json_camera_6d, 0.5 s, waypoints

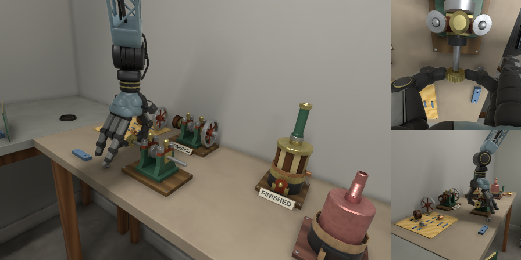R -211 44 726, -9 93 36, -57 25 -78, 32, tips 0 -30 158, 30 106 171, 0 25 160, -30 97 176. Base. Camera 1253, 9 -93 -36
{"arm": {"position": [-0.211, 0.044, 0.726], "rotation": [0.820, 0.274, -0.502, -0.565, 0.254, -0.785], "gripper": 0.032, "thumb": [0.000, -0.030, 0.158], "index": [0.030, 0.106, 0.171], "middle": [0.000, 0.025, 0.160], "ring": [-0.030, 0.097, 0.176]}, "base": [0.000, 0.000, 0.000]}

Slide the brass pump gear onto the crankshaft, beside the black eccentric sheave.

{"arm": {"position": [-0.200, 0.048, 0.719], "rotation": [0.811, 0.280, -0.513, -0.577, 0.244, -0.779], "gripper": 0.017, "thumb": [0.000, -0.020, 0.154], "index": [0.030, 0.108, 0.171], "middle": [0.000, 0.009, 0.153], "ring": [-0.030, 0.097, 0.176]}, "base": [0.000, 0.000, 0.001]}
